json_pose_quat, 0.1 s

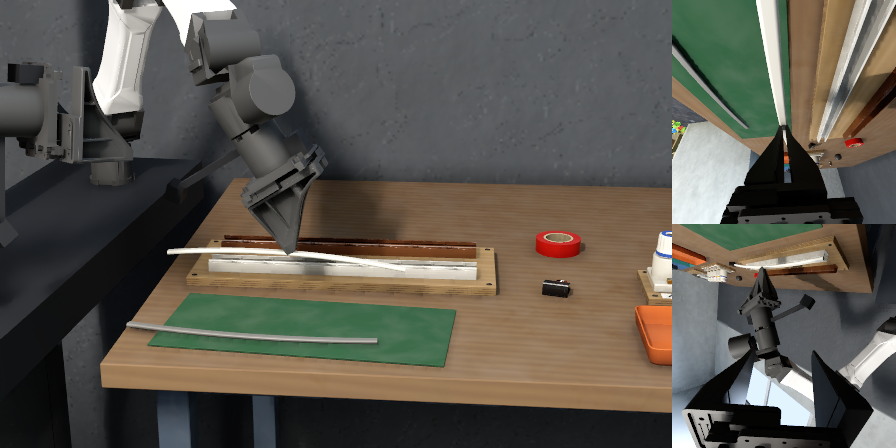R 225 -120 1018, 63 76 -17, -78 62 -9, 75. L 407 -16 881, 54 1 -84, 0 100 0, 4. Camera 699 -1273 1334, -17 93 -31, 98 18 -1
{"right": {"position": [0.225, -0.120, 1.018], "rotation": [0.595, -0.358, 0.676, 0.248], "gripper": 0.075}, "left": {"position": [0.407, -0.016, 0.881], "rotation": [0.282, -0.001, 0.959, 0.002], "gripper": 0.004}}

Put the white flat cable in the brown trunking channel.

{"left": {"position": [0.419, 0.018, 0.897], "rotation": [0.287, -0.011, 0.958, -0.001], "gripper": 0.000}}
